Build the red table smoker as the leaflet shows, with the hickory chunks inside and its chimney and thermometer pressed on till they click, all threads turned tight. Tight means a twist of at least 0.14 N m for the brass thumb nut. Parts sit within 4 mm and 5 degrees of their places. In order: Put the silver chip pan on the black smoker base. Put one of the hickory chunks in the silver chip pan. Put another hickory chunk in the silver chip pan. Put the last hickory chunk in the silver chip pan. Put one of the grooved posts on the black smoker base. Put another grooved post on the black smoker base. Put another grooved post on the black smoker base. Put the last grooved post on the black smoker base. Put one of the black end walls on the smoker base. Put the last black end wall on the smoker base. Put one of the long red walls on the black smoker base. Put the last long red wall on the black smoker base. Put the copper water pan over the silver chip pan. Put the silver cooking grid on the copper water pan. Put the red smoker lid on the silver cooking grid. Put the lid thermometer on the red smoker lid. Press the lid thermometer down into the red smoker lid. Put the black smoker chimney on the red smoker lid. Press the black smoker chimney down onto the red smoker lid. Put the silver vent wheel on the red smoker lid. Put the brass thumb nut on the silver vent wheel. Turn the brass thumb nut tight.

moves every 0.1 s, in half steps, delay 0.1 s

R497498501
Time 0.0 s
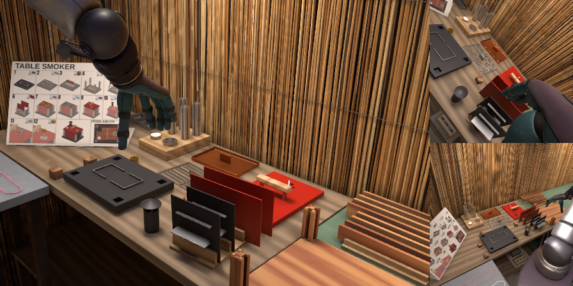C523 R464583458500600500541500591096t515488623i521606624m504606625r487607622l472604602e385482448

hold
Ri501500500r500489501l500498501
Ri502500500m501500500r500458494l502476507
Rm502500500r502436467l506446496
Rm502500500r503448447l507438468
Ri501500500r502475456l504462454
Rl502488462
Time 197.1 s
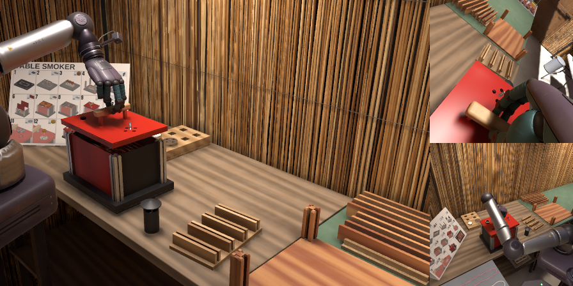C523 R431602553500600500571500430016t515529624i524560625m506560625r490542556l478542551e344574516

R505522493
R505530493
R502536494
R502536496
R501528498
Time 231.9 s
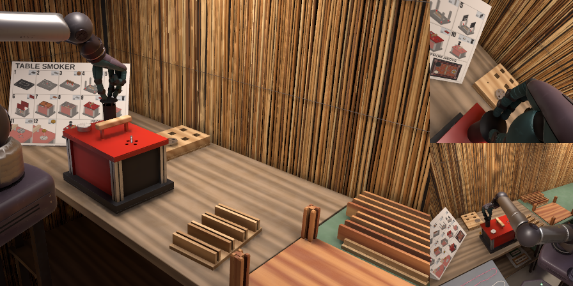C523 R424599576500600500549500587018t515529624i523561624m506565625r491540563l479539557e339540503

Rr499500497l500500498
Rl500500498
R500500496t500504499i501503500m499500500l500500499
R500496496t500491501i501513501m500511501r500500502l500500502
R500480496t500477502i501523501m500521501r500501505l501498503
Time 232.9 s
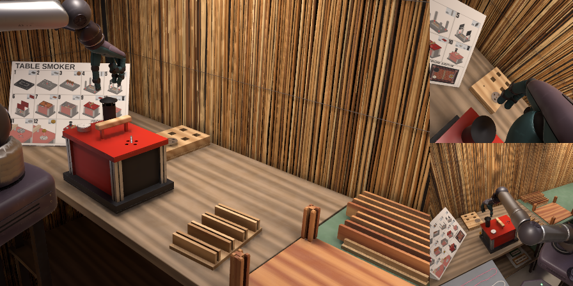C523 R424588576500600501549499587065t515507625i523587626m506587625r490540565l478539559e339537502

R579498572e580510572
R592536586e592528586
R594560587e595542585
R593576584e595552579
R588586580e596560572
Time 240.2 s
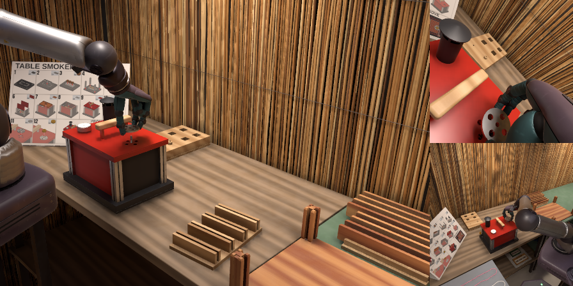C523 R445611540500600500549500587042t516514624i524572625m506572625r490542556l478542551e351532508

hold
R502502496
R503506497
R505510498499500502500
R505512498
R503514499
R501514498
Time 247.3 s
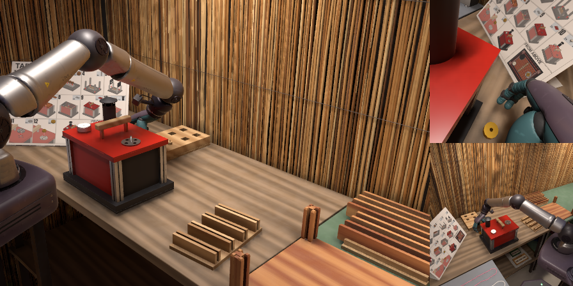C523 R437648595483597483428500570064t515507624i524586625m506587625r490540566l478539559e424557523

hold
R498510499t500504500i500497500m500496500
R498522499t500502500
R498538499t500507500i499497500r500501499
R500544500i500496500m500496500r500501500
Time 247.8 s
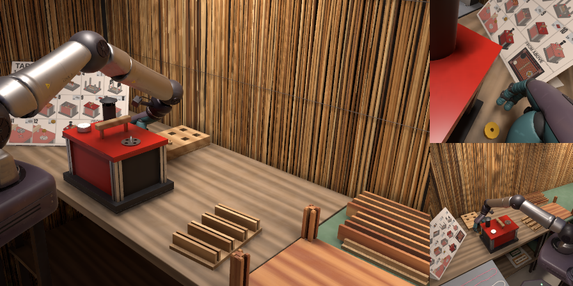C523 R436651595483597483428500570059t516509624i524584625m506583625r490540566l478539559e424558523

R501542498i500495500m500495500
R501536498t499504500i500495500m500495500r500500501
R499522497t499504500i500495500m500495500
Rt500501500i500499500m500499500
Rt501507499i500496499m500496499r500500499l501500499
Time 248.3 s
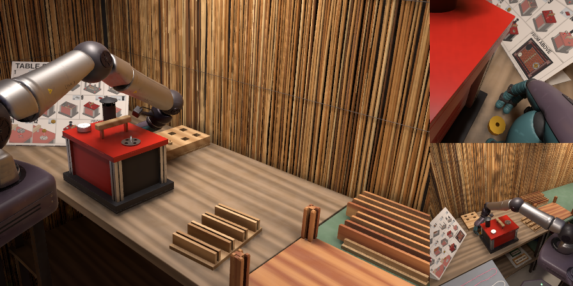C523 R436658596483597482428500570045t515517624i524577626m506577626r490540566l478539559e426564524

Rt500502500i500499500m500499500r500499500l501500500
Rt500505500i500496500m500496500r500500499
Rt500498500i500500501m500501500r500500501l500500501
Rt500503500i500495500m500495500
Rt500503500i500495500m500495500
Ri500494499
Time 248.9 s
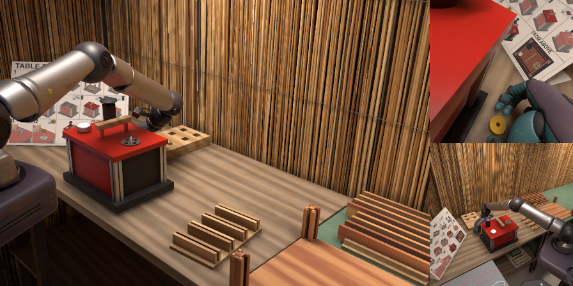C523 R436658596483597483428500570037t515521624i524572626m506573625r490540566l479539560e426564524

Rt500503500i500494500m500495500
Rt500503500i500495500m500495500
Rt500503500i500496500m500495500
Rt500504500i500495500m500495500
Ri500495500m500495500
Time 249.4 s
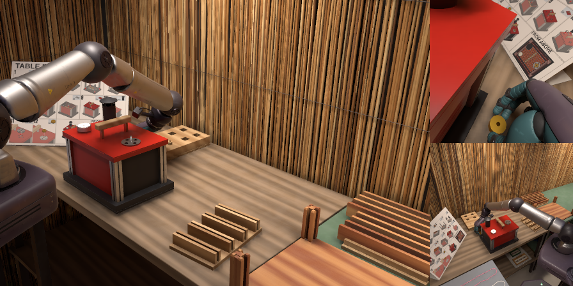C523 R436658596483597483428500570024t515525624i524564625m506565625r490540567l479539560e426564524

Rt500499500i500495500m500498500
Rt499500500i500499500
Rt500507499i499499499m500498499r500500499l500500499
Rt501513498i499497499m500496498r500500497l500500497
Rt501515496i499495498m500494497l501500497
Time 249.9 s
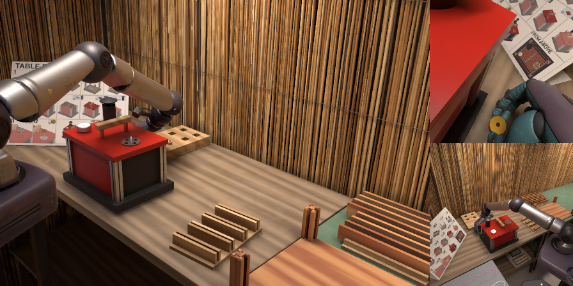C523 R436658596483597483428500570021t515526624i524561625m506563626r490540566l479539559e426564524

Ri499494498m500493497r500500497
R502488496i499492498m500492497r500500497l501501497
R502468496t501513497i499493498r500500497
R502438496r500500497
R500408496r500500497l500500498
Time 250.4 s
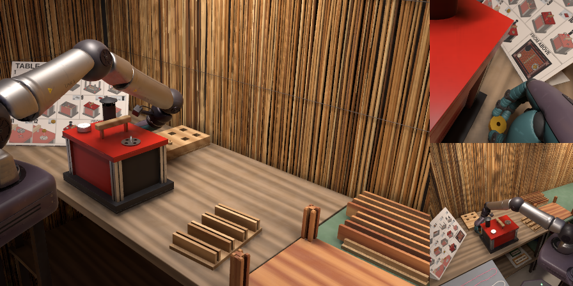C523 R436656595483597483428500570019t515527624i524561625m506562625r490540561l479540555e426563524

R500382494
R501364487r500501497l500500498e481412483
R502356484
R503352477
R506352470r500501499l500501499
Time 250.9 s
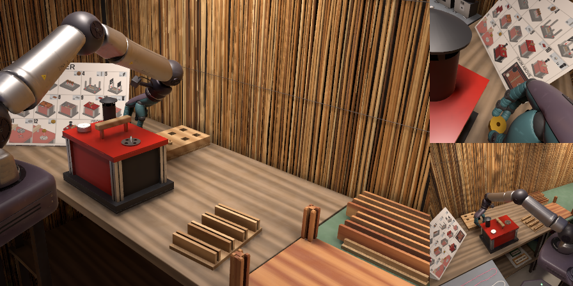C523 R437632594483597483428500570019t515527624i524560625m506562625r490541558l479540552e423546521

R507352462
R509358447e482410454
R512364434r499501499l500501499e480410448
R516380416
R519398397
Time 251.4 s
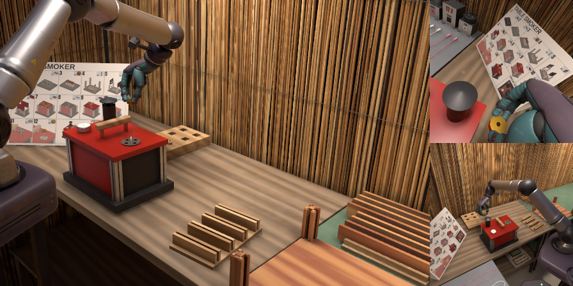C523 R438603585483597483428500570019t515527624i524560625m506562625r490542556l478541551e419527512

R522426379
R526460366
R526494359
R526528359e496456446
R523552371e502472464
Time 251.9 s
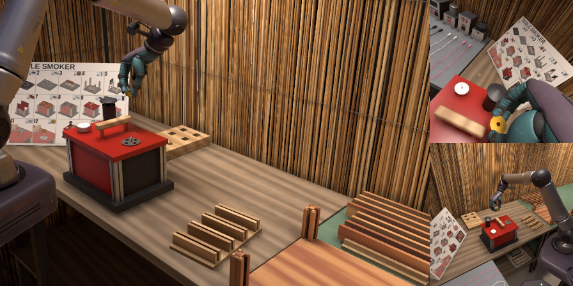C523 R442593560483597483429500570019t515527624i524560625m506562625r490542556l478542551e415509497

R520568389e508488480
R515570413e514498493
R510562439
R505544463
R503526482
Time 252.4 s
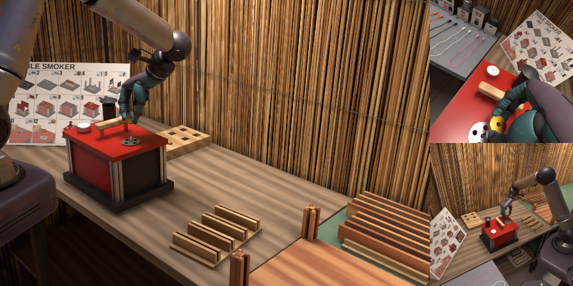C523 R445605541483597483428500570019t515527624i524560625m506562625r490542556l478542551e417506492

hold
hold
hold
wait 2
R497502497
R496506494
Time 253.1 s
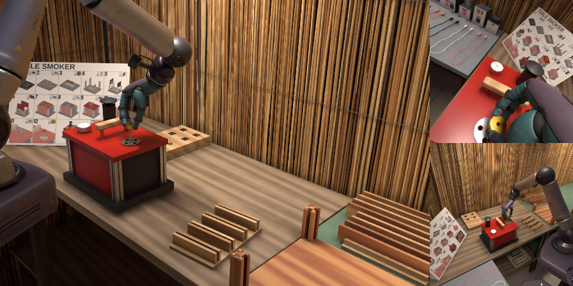C523 R445608540483597483428500570019t515527624i524560625m506562625r490542556l478542551e417507493

R496510494501500498500
R497512497
R497514497
R499514497
R499514497
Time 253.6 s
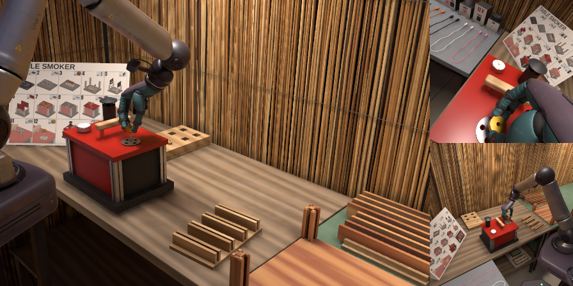C523 R444610540484597483428500570019t515527624i524560625m506562625r490542556l478542551e418507493

R501514498
R499514497
R499514497
R499514497
R501514498
